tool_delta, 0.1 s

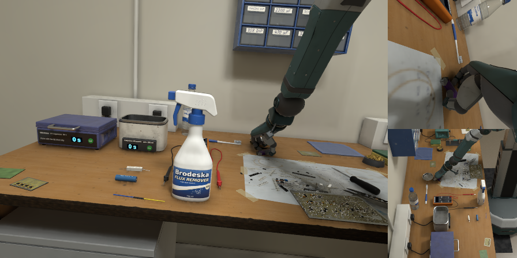R 271 256 763, 34 92 21, -51 0 86, 8, tips 18 30 107, 19 61 108, 6 43 71. Camera 259, 2 24 97, 100 -7 0

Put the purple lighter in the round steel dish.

R491503484500500500492t500504497i501492495m500500498
